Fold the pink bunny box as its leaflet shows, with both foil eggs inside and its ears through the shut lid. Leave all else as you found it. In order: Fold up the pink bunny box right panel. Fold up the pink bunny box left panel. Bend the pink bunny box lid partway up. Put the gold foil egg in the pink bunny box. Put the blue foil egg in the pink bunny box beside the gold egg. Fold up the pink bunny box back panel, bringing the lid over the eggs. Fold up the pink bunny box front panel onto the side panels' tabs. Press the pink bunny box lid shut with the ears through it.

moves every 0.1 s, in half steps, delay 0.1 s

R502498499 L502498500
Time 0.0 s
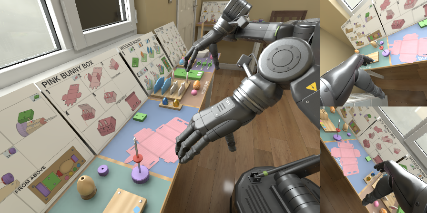C533 R540561416500600500400500494096t515488623i521606624m504606625r487607622l472604602e586540488 L526574321500600500600500506096t515512623i521394624m504394625r488393622l472396602e584555257

Rm500498500
Ri498500500m500481499r500489501l500498501
Ri496500500m500456485r500458494l502476507
Ri495500500m502444462r502436467l506446496
Rm502458456r503448447l507438468
Ri498500500m502481468r502475456l504461454
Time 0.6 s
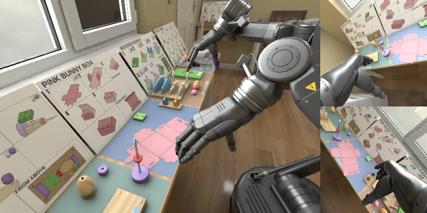C533 R540561415500600500400500494076t515488623i517605624m505553600r488551604l476564606e586541488 L526574321500600500600500506096t515512623i521394624m504394625r488393622l472396602e584555257

Rl502488462
Rm500499493
Rm500500495r500501495l501501494
Rr500500498l500500498 L502498499t507496501i500497499m500499500
Rr500500498 Lt537473501i501491496m500491499r500496499
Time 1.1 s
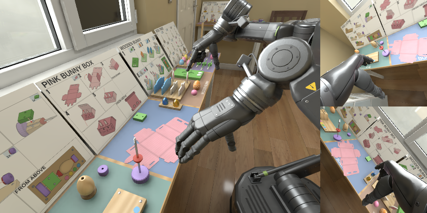C533 R540561415500600500400500494072t515488623i516605624m506544575r490540568l479539560e586541488 L526574321500600500600500506096t515512623i521394624m504394625r488393622l472396602e584555257

Rr500500498 Lt558443487i503475486m500478495r498487495l497496497
Rr500500498 Lt551418467i505470479m500461483r496472485l494491493
Rr500501499 Lt511411453i505470475m500464479r496469480l490484486
Lt486437463i503484485r497478484l491484485
Li501495494m500491491r499491492l494492492
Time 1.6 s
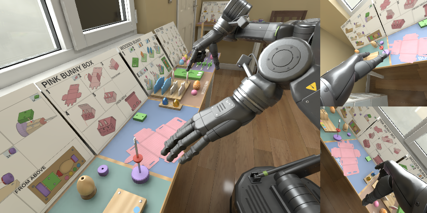C533 R540561415500600500400500494072t515488623i516605624m506544574r490540567l478539560e586541488 L526574321500600500600500506045t577418586i526362604m504352608r484362605l465386595e584555257

Lt488490495i501498498m500499499l497497497
Rr500500499 Lt494502505i501507506m500530519r500513510l499501500
Lt491511513i502516512m501586516r503561520l502525513
Lt484517516i502527518m501607475r506598491l511567505
Lt478519515m501578445r507587450l516578472
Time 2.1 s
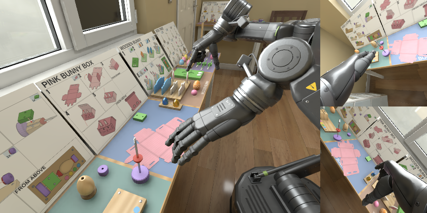C533 R540561415500600500400500494072t515488623i516605624m506544574r490540566l478539560e586541488 L526574321500600500600500506002t554406586i528371611m504407626r485395620l463396601e584555257

Lt482510505r504544439l512553453
Lt490505501i500506503
Lt497502498i500503501m500500493l503500485
Lt500503501m500499494l501499494
R504498491t500506501i499495501 L503496497500504500500t500503501l501500498
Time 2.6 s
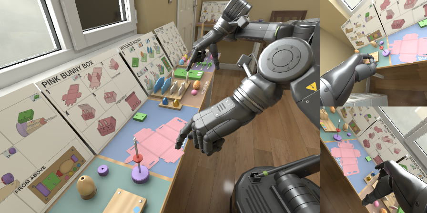C533 R540561415500600500400500494072t515488623i516605624m506544574r490540566l478539560e586541488 L526574321500600500600500506000t533420594i529390621m505460568r490462559l478463559e584555257

R506498475500498500500t500511501i499489501 L506496491500508502500l500500498
R510498449500494500500t500511501i500488501 L513494480501518502500t499501500l500500498
R515498421500490500500t500511500i500487496 L517492471503528503500
R519498404500488500500t500511494i500487488 L518492465501532502500
R520500400500488500500t500512487i501487483e435480425 L521492464501534502500l500499499
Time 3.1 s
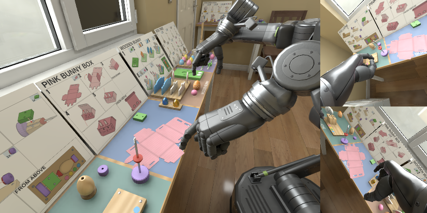C533 R542561403500600500401500489049t515502624i515588623m506544574r490540566l478539560e578541481 L528572317499600501600501491000t533422595i529390621m505459564r490462559l478463555e590555252

R520500400500490500500t501512486i501494491e440468424 L523492464501536502500
R520498400500490502500t500510497i501493500m500500499r500500499l501500499e447458422 L523490464503536503500
R520500400500488502500t499500496i500500497m501500500r500501500l501500500e453462419 L520490466503536503500
R518500399500488500500t500502497i500498498r500501500e457474412 L520490466503536503500
R517500401500488500500t501510494i501492496m500500498r500500498l500500498e461490404 L520490466501534502500
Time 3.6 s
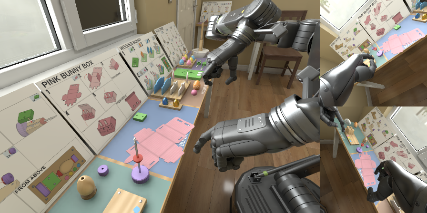C533 R546562376500600500402500478030t515516612i516576610m506544574r490540566l479539559e563533460 L533571307497600503591504459000t533422595i529390621m505459564r490462559l478462554e604553241

R519500402500488500500t501500496i500501498m499500500r500499500l500500501e467494406 L520490466501534504500
R519500404498488501500t500502499i500498497r500500499l500500499e477490408 L520490468501536504500
R518500406498490501500t500494499i499506499r500500501l500500501 L520490468501536502500
R516500422498492500500m500500501e489490425 L520490468501536502500
R513498444498494500500t500497499r500500501e497474452 L520492466501536502500
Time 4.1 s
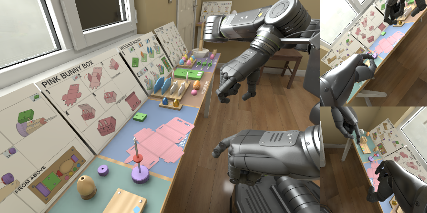C533 R551562350500600501405500469027t516518608i516576607m506544574r490540565l479539559e555530435 L538569298495600506573507433000t533422595i529390621m505459564r490462559l478462554e615550236

R507498471500496502500e501470478 L520490468503534503500
L520488470503534503500
L516492475501528502500
R501498502498500500500 L512494482500520502500
L508496492500512502500
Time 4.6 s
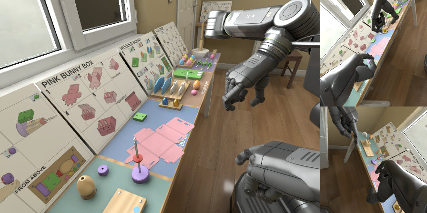C533 R552563344499600500406500466030t516516607i516578607m506544574r490540566l479539559e555525428 L543567290495599510551511415000t533422595i529390621m505459564r490462559l478462554e620549234

L505496497
R501496502
hold
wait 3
R503496505 L503496503
hold
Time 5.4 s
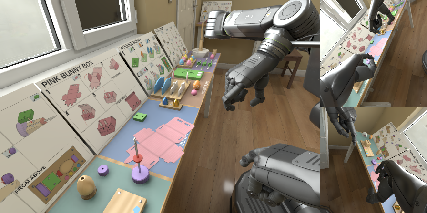C533 R551562344500600500406500466030t516516607i516578607m506544574r490540566l479539559e555526429 L543567289494599510548511413000t533422595i529390621m505459564r490462559l478462554e621548234

hold
hold
B500501499
B502504494
B504509483
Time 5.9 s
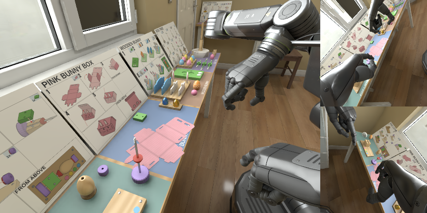C533 R552562344500600500406500467030t516516607i516578607m506544574r490540566l479539559e555525429 L543566289494599510548511413000t533422595i529390621m505459564r490462559l478462554e621548233

B507516472
B510522461
B514528451
B516533442
B518537434
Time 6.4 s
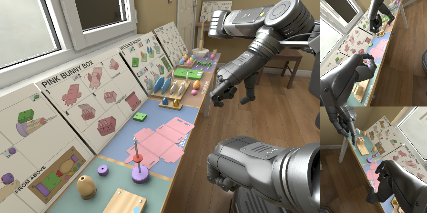C533 R545562348500600500402500480030t516516607i516578607m506544574r490540566l479539559e558526431 L529567294496599510536511407000t533422595i529390621m505459564r490462559l478462554e602548229

B520541428
L501496502498500500500 B522543424
B522544421
B523544420
B523544420
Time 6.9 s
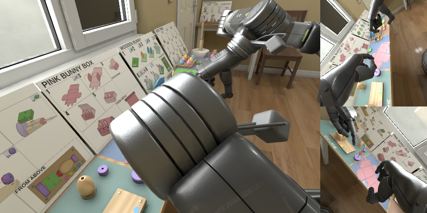C533 R532562356500600500400500507030t516516607i516578607m506544574r490540566l479539559e568526433 L502567309499599510509510401000t533422595i529390621m505459564r490462559l478462554e556548227

B522544422
B520541426
B519538433
B517534439
B514530448
